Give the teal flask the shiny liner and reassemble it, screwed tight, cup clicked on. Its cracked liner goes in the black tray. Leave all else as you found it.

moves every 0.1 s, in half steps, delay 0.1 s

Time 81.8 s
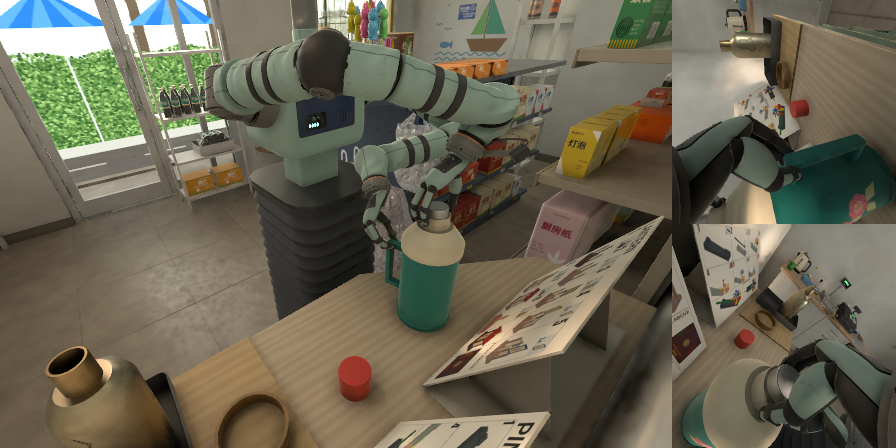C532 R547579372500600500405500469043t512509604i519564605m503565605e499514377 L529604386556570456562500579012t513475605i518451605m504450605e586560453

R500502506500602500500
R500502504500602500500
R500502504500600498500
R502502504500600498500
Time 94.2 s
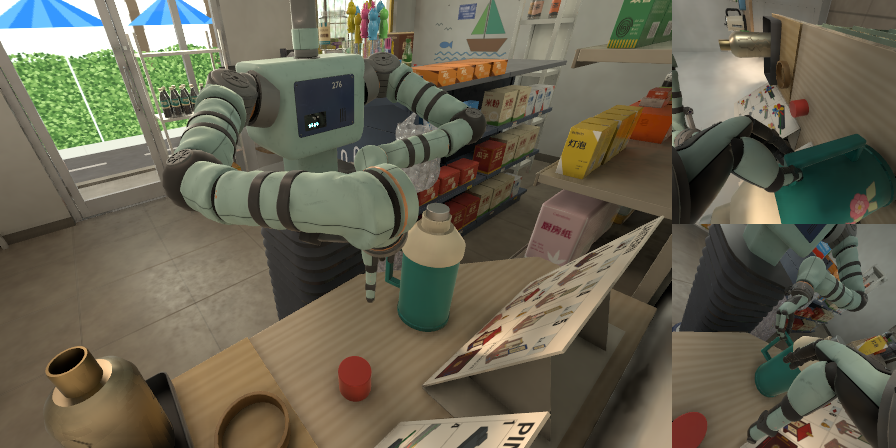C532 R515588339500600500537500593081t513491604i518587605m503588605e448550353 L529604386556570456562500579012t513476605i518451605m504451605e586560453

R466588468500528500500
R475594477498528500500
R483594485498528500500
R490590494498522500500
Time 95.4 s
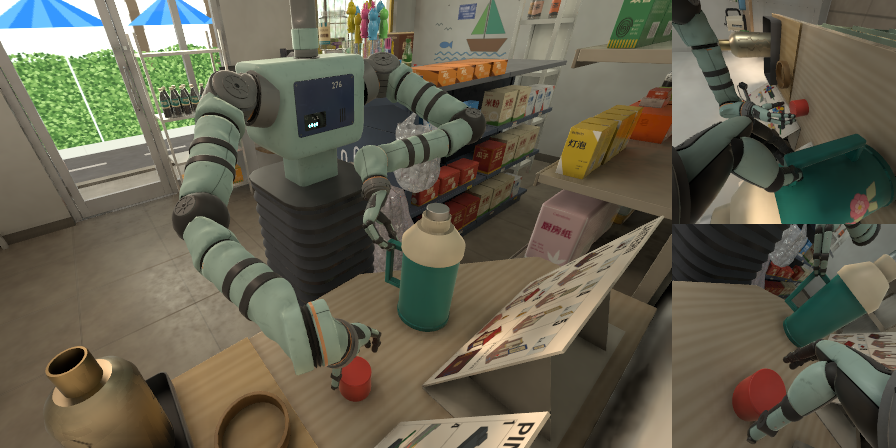C532 R506627329500600500566500575081t513491604i518587605m503588605e443569360 L529604386556570456562500579012t513476605i518451605m504451605e586560453

R502526504t500507500i500496500m500496500
R500518502t500504500i500497500m500495500
R500508504t500504500i500497500
R500500504t500505500i500496500m500495500
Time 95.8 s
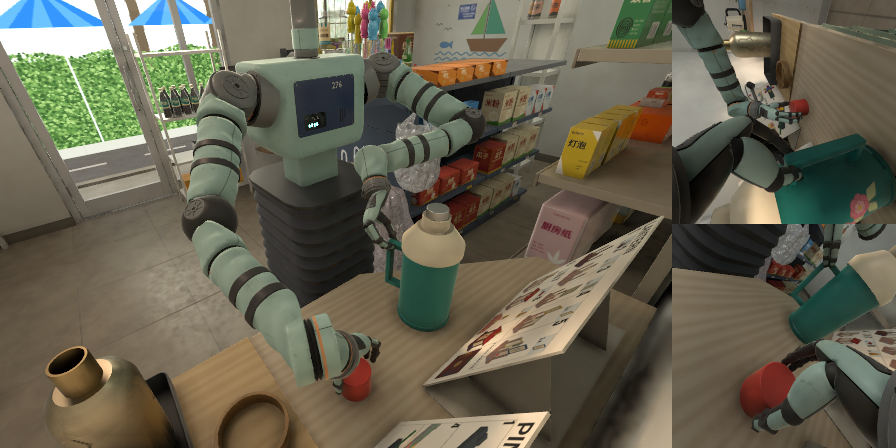C532 R506633329500600500566500575070t513499605i518581606m503582605e446571361 L529604386556570456562500579012t513476605i518451605m504451605e586560453

Rt500505500m500495500
Rt500504500i500497500m500495500
Rt500505500i500497500m500495500
Ri500497500m500495500
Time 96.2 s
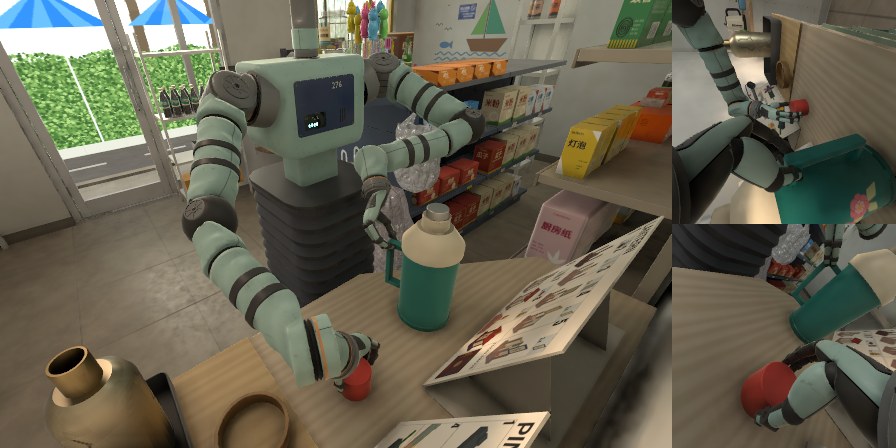C532 R506633329500600500566500575060t513504605i518577606m503577605e446571362 L529604386556570456562500579012t513476605i518451605m504451605e586560453

Rt500504500i500497500m500495500
Rt500499500i500497500m501500500
Ri500501500m500501500
Rt500516499i500492500m500495499
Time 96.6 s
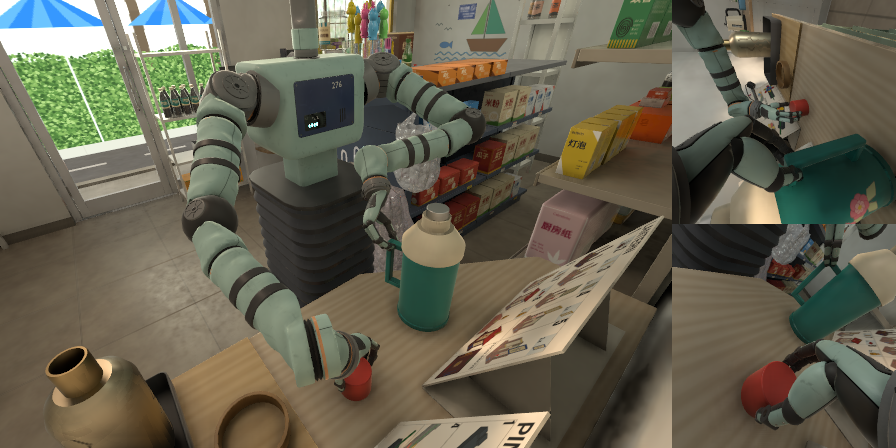C532 R506633329500600500566500575056t513505605i518574606m504574605e446571362 L529604386556570456562500579012t513476605i518451605m504451605e586560453

Rt502533493i499481498m500488498
Rt503544487i499471495m500483497
Rt503541487
Rt504542485i500469493m501481496
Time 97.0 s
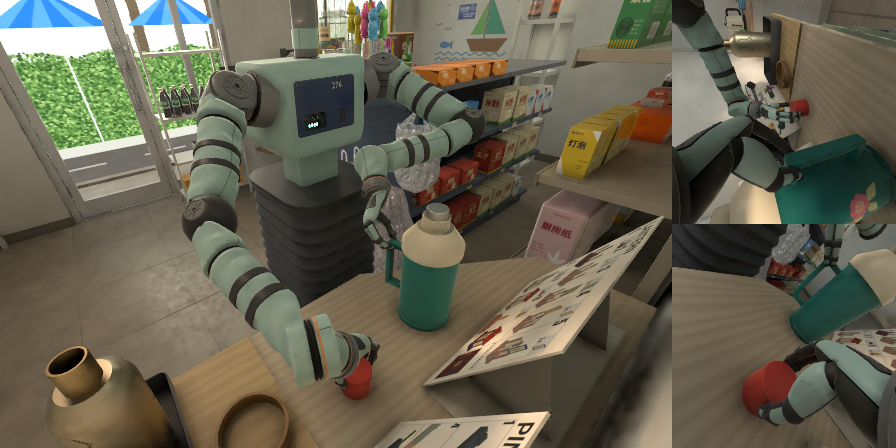C532 R506633329500600500566500575050t513510604i517573605m503573605e446571362 L529604386556570456562500579012t513476605i518451605m504451605e586560453

R500494502
R500484502500498500500
R502472504i498471494
R502448504500496500500
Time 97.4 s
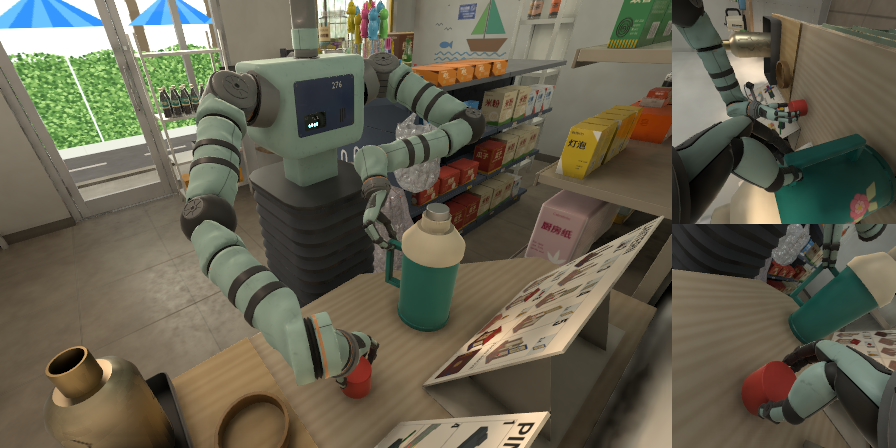C532 R506631329500600500565500576049t513510605i519572605m504572605e445571361 L529604386556570456562500579012t513476605i518451605m504451605e586560453

R500424504500494500500
R500410504502494500500
R504402506502494500500
R509398512500494500500
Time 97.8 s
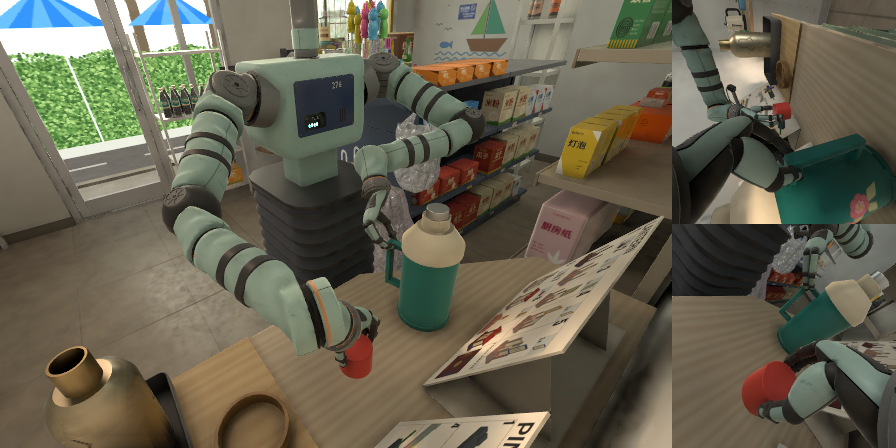C532 R507615329500600500562500578049t514510605i517572605m503571605e441565358 L529604386556570456562500579012t513476605i518451605m504451605e586560453

R515398519500492500500
R523404527502492500500e511468489
R530408534502494500500
R538412540500494502500
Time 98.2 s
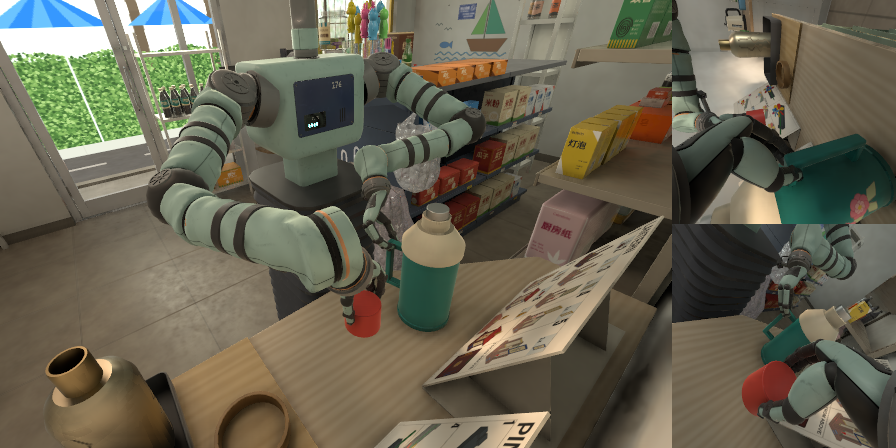C532 R511593334501600500558500581049t514510605i517572605m503571605e440556355 L529604386556570456562500579012t513476605i518451605m504451605e586560453

R542418544500494502500
R546422550502494500500
R546422550502494498500t502542485i500471494
R546422550500494500500
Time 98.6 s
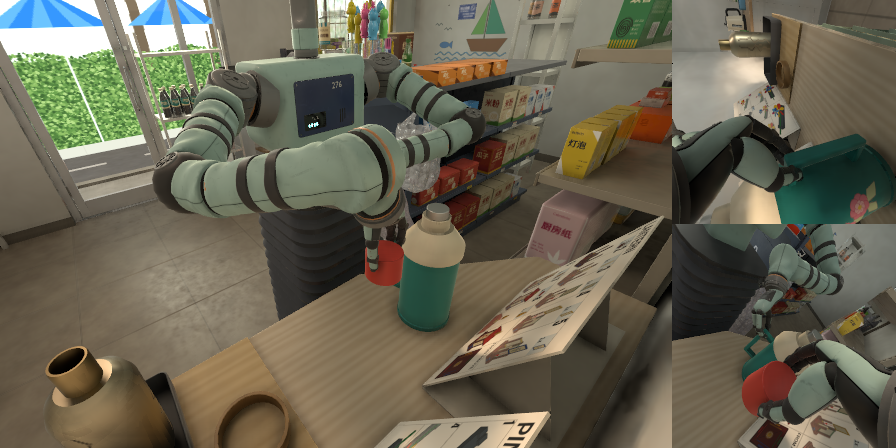C532 R520576344500600500554500584049t514510605i517572605m503571605e446549353 L529604386556570456562500579012t513476605i518451605m504451605e586560453

R549426553500494500500
R553436559502494500500
R559446563502494498500
R563464569500494498500e565496513
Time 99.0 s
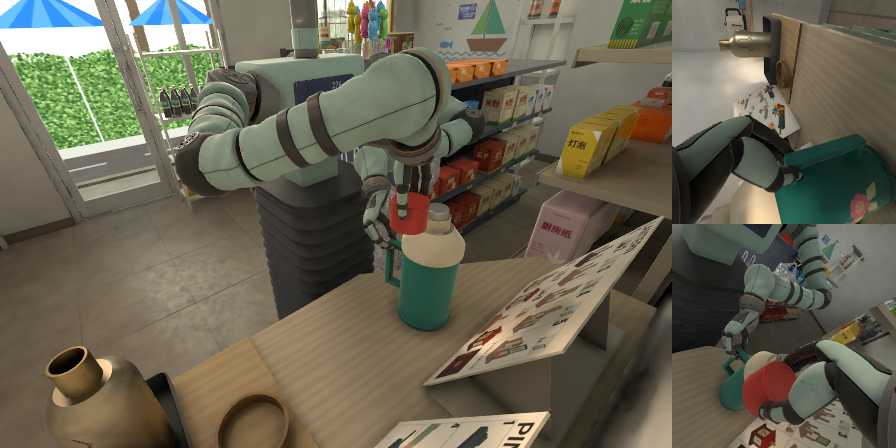C532 R531561356500600500550500586049t512510605i518572605m503572605e456543353 L529604386556570456562500579012t513476605i518451605m504451605e586560453

R565484571500494500500
R561500565500496500500
R549512555500498498500
R528518533500498498500
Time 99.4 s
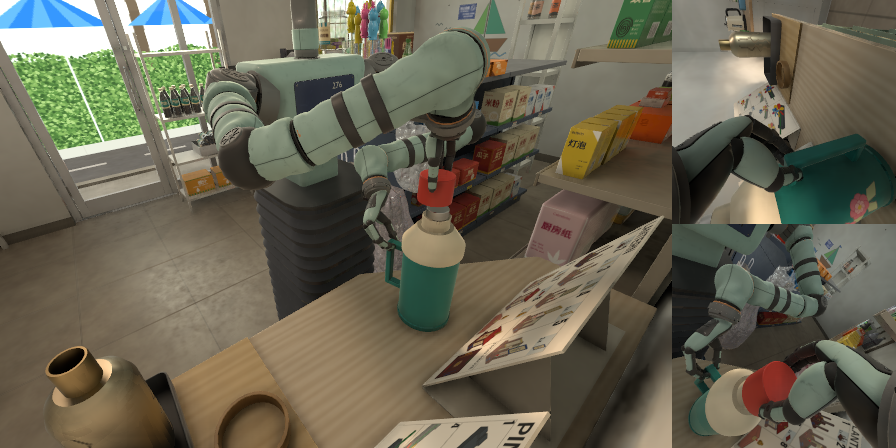C532 R545559370499600500547501588049t512510605i518572605m503572605e470542357 L529604386556570456562500579012t513476605i518451605m504451605e586560453

R509520514
R500512504
hold
hold
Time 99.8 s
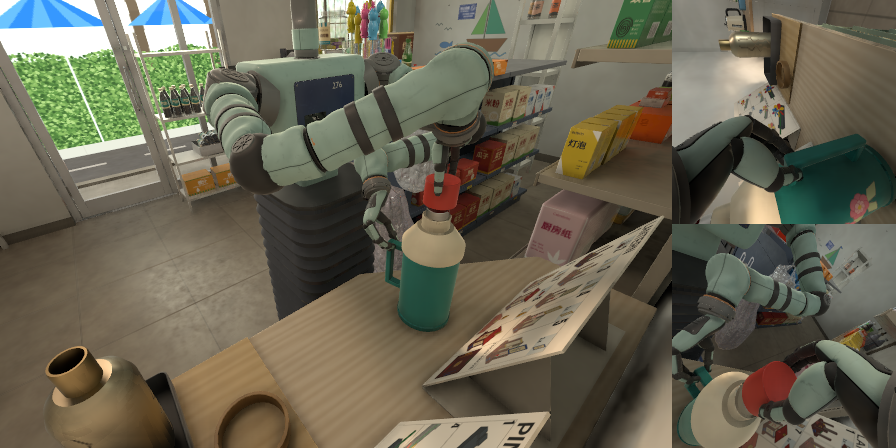C532 R548562373500600500546500589049t512510605i518572605m503572605e473545358 L529604386556570456562500579012t513476605i518451605m504451605e586560453

Lt505460478i497528483
hold
hold
R498498502
hold
R498498502
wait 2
R498506500
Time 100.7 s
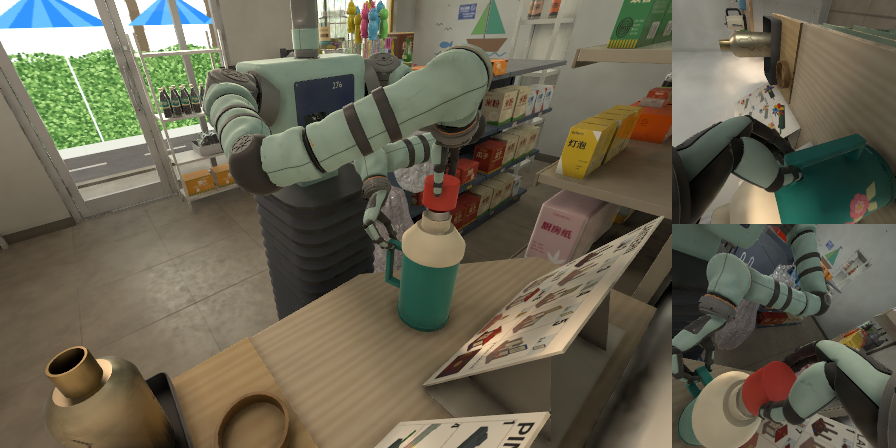C532 R547563373500600500546500589049t512510605i518572605m503572605e472545358 L529604386556570456561500579012t513476605i519451605m504450605e586560453

R496514498
R496518500
R498520502
R500518502
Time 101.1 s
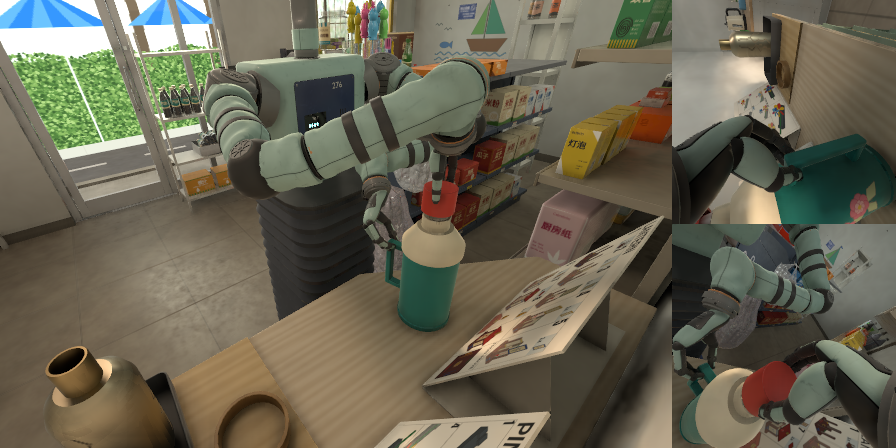C532 R547566372500600500546500589049t512510605i518572605m503572605e472547358 L529604386556570456561500579012t513476605i519451605m504451605e586560453

R500514502
R500514502
R498518502t505543484m501483496
R498520502
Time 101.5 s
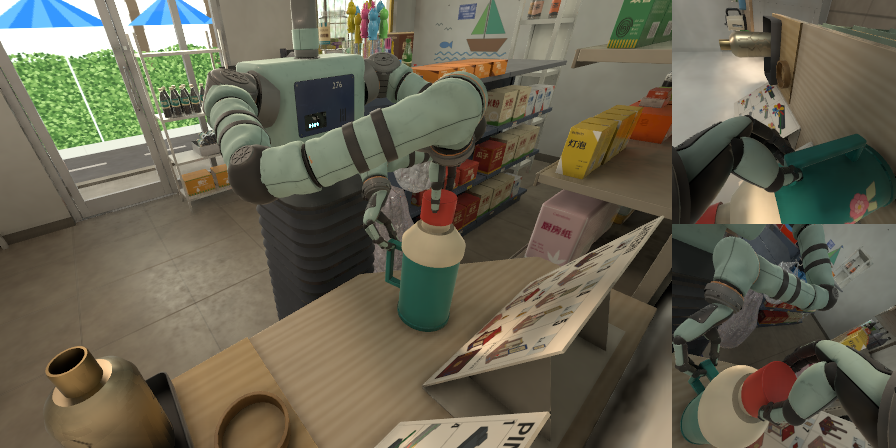C532 R547571372500600500546500589050t512509605i518572605m503572605e471549358 L530604386556570456561500579012t513476605i519451605m504450605e586560453

R498520502
R500516502
R500514502
R498516502
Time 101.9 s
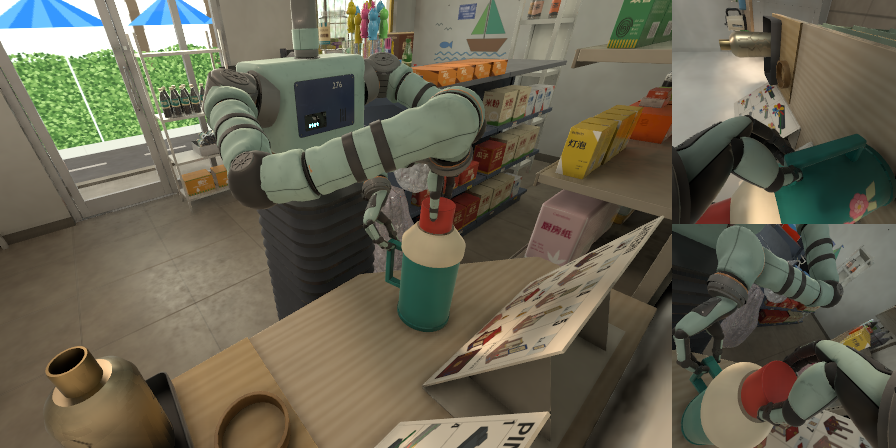C532 R547574372500600500546500589051t513508604i518572605m504572605e470552359 L530604386556570456562500579012t513476605i519451605m504450605e586560453

R498520502
hold
hold
R498508500
R498500500
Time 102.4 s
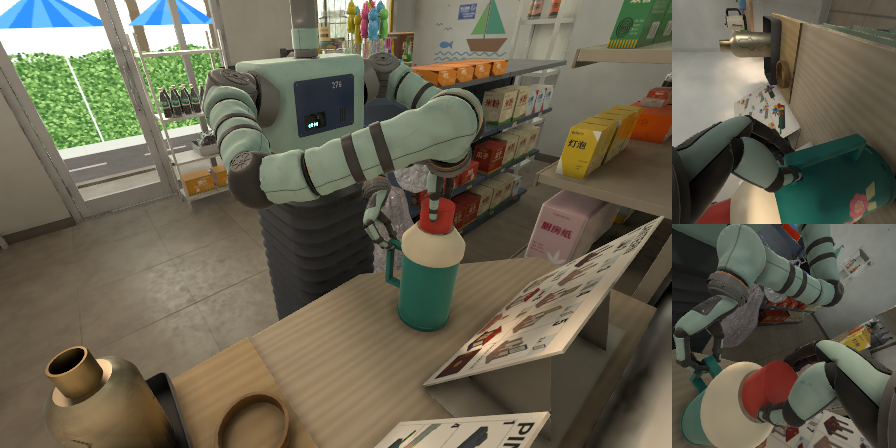C532 R547575372501600500546500589051t513508604i518572605m503571605e470552359 L530604386556570456562500579012t513476605i519451605m504450605e586560453

R498496500
R498492502
R498490502
hold
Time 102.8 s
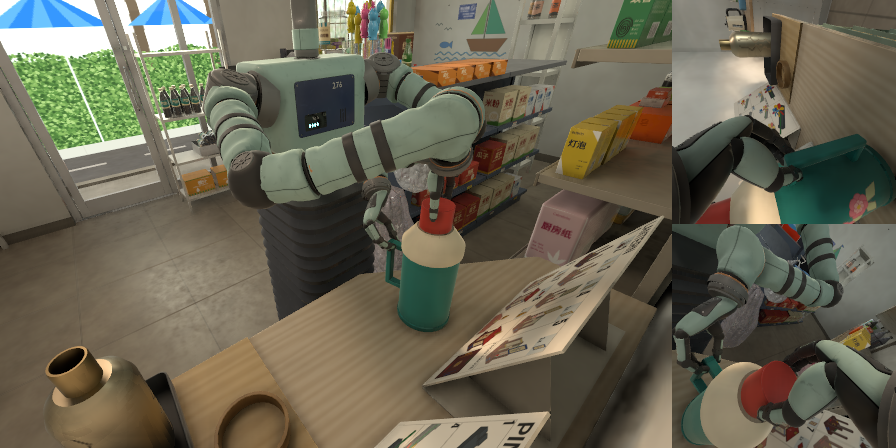C532 R547574372500600500546500589051t513508604i518572605m503572605e470552359 L530604386556570456562500579012t513476605i519451605m504450605e586560453

hold
hold
R500496504t501524496i499485499m500492499 L498496504t503478492i498515493m500505497
R500498504t499500500i500499500m500499500 L498494504t500501500i500501500m500501500
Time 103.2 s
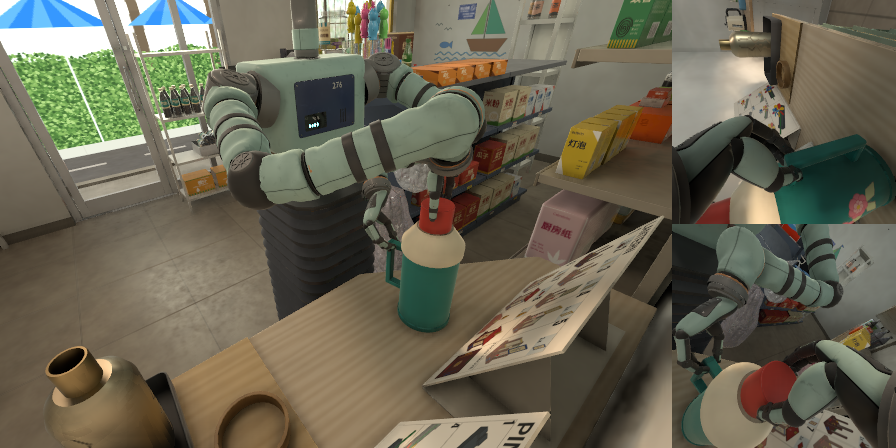C532 R547574372500600500546500589051t513508604i518572605m504572605e470552359 L530604386556570456562500579012t513476605i519451605m504450605e586560453

Rt500499500i500501500m500501500 L500494502i500499500m500499500
Rt500499500i500501500m500502500 Lt500501500i500499500m500499500
Rt500499500i500502500m500502500 Lt500501500i500498500m500498500
Rt500498500i500502500m500503500 Lt500502500i500498500m500497500
R498488502t500491499i500509500m500508500 Lt500506499i500491499m500492499
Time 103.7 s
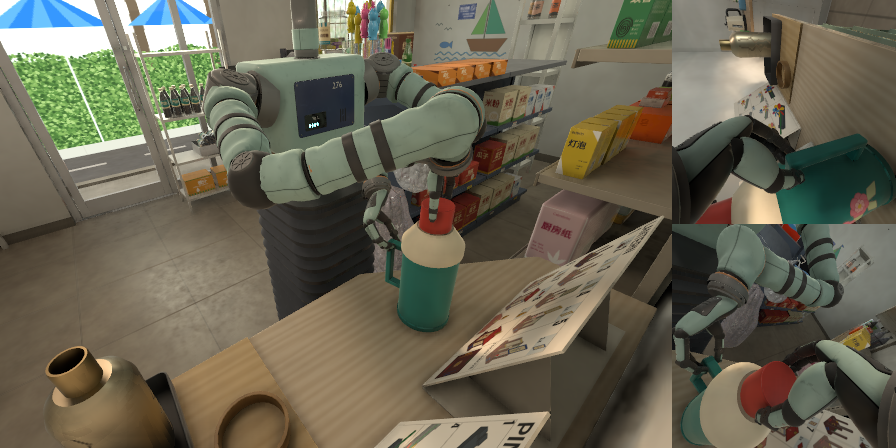C532 R547574372500600500546500589057t513505604i518574605m503574605e470552359 L530604386556570456562500579018t513479605i519448606m504448605e586559453

R498476502t500489499i500513499m500513500e506494500 L498496504t500510499i499487499m500487499
R498458504t500488500i500512499m500513500 L492490508t500513500i499483500m499484500
R492444508t500494500 L485480513t500509500
R469442518i500501500m500502500 L473464523
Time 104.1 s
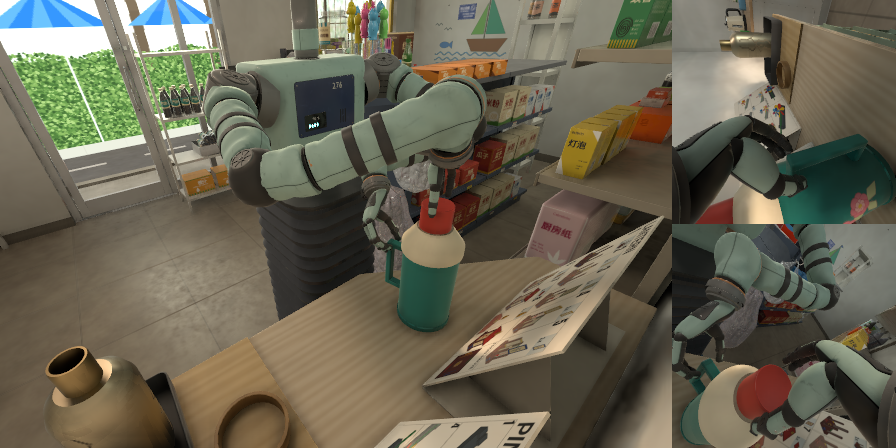C532 R547569372500600500546500589080t513494604i518587605m503586605e471550358 L529603386556570456562500579038t513487604i518436605m504436605e586560453

R448448531i499498501m500498500 L462452532
R440462533 L456446536m500499500
R444476531 L456448534e475496477
R459486524i500499500 L469460524e479496481
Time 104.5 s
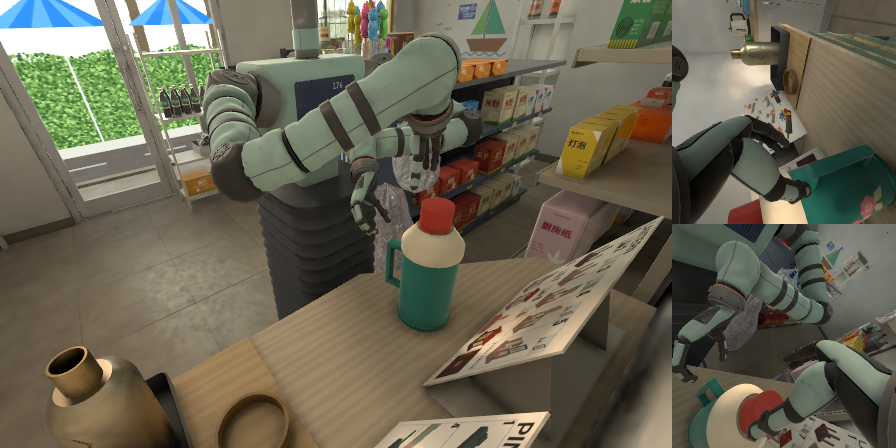C532 R538559377501600499547500589081t513492604i518587605m503587605e465547356 L522594392556571456562500579050t513492604i518429606m503430605e582560450

R475492515 L483474515
R492496508 L494488510
hold
hold
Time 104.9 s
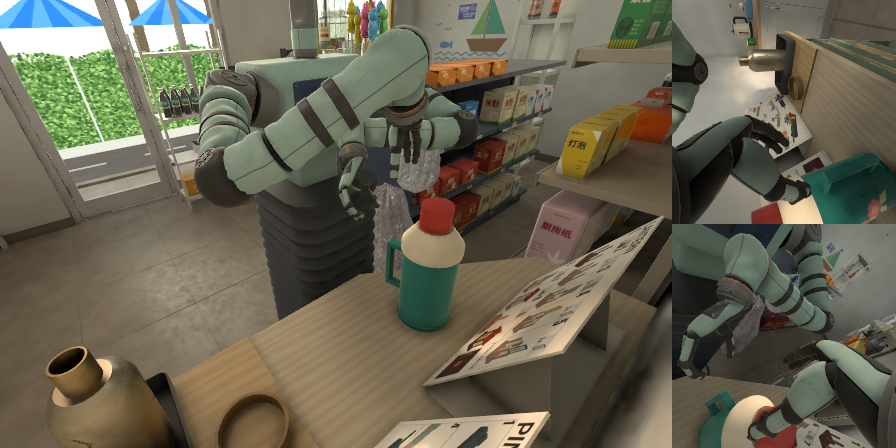C532 R531557380500600500546500589081t513492604i518586605m503587605e460548355 L517588396556570456562500579050t513492604i518429606m503430605e579560447

hold
R498496504
hold
R498496504 L498498502
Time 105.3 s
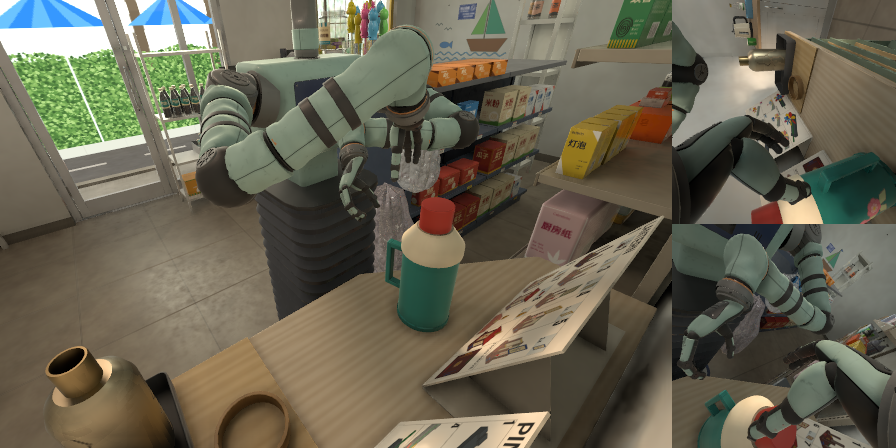C532 R532557380500600500546500589081t513492604i518586605m503587605e461548355 L517588396556570456562500579050t513492604i518429606m503430605e579560447

L498498502
R500496504
hold
hold
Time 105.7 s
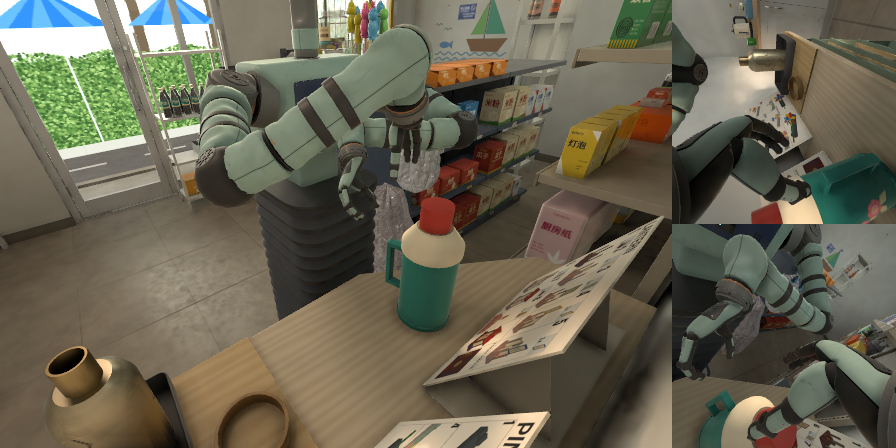C532 R531557380500600500546500589081t513492604i518586605m503587605e460548355 L517588396556570456562500579050t513492604i518429606m503430605e579560447

hold
hold
hold
hold
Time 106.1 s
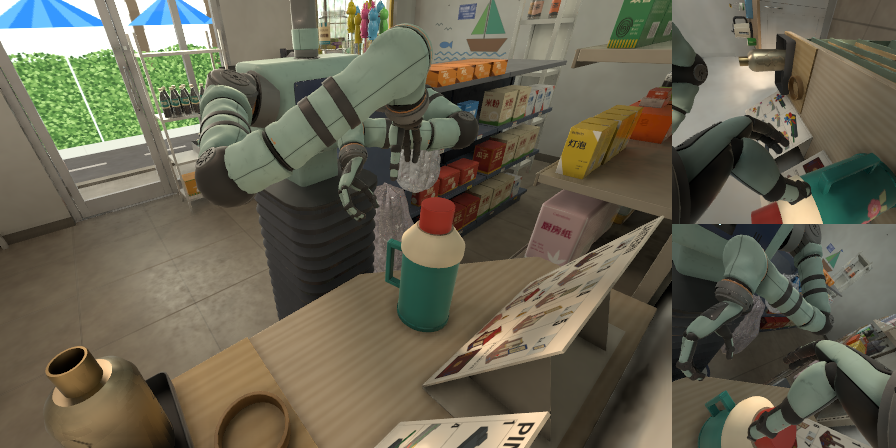C532 R531557380500600500546500589081t513492604i518586605m503587605e460548355 L517588396556570456562500579050t513492604i518429606m503430605e579560447

hold
hold
hold
hold
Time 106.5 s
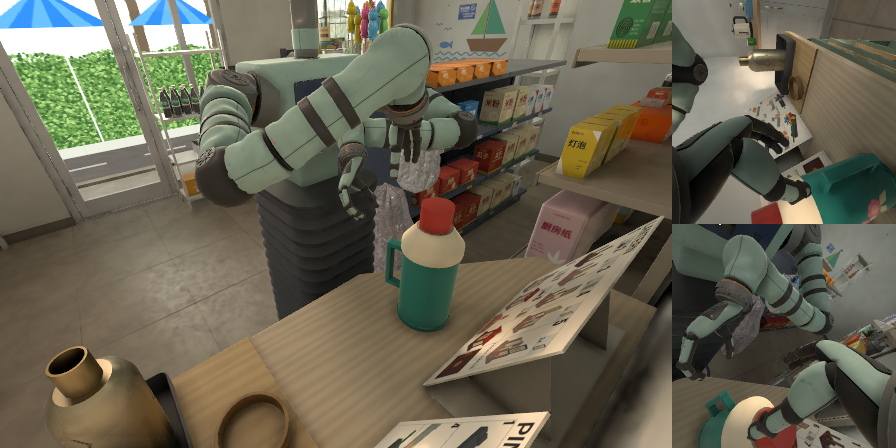C532 R531557380500600500546500589081t513492604i518586605m503587605e460548355 L517588396556570456562500579050t513492604i518429606m503430605e579560447

done
